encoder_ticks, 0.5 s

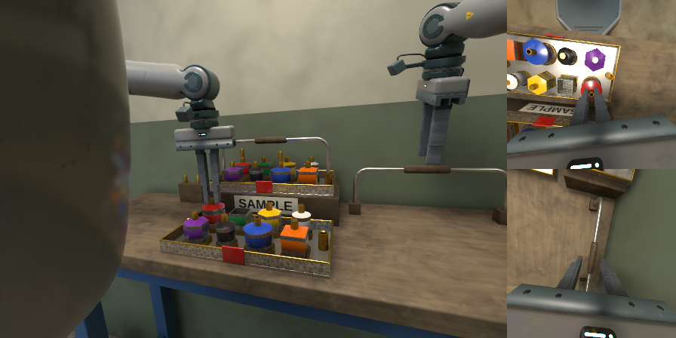R joints 94 63 -89 95 -94 86 -52, 643 -466 155, 17 -2 -99, 98 -10 17, 46. L joints 95 20 -101 108 91 -80 96, 534 26 83, 0 0 -100, -15 99 0, 13. Torso joints 677. Camera 30 -207 256, 95 24 -20, 23 -97 -6
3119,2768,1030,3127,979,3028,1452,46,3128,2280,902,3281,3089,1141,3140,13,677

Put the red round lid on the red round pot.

3118,2768,1027,3127,978,3025,1453,45,3128,2277,888,3280,3084,1155,3142,0,679
